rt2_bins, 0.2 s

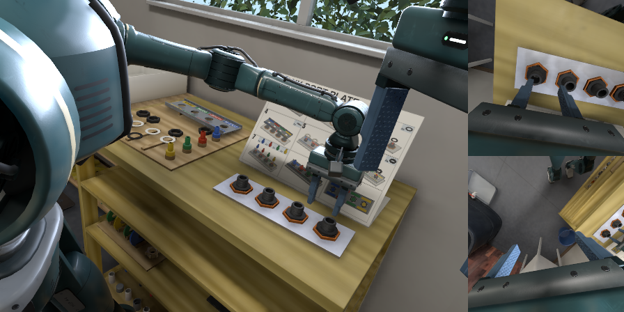R 383 -292 1225, 0 0 -100, 0 100 0, 110. L 575 78 938, 0 0 -100, -67 75 0, 50. Base. Camera 198 -449 1341, 24 85 -46, 97 -20 13

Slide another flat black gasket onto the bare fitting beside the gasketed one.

0 128 128 128 128 128 128 0 103 154 130 128 128 128 116 128 128 128
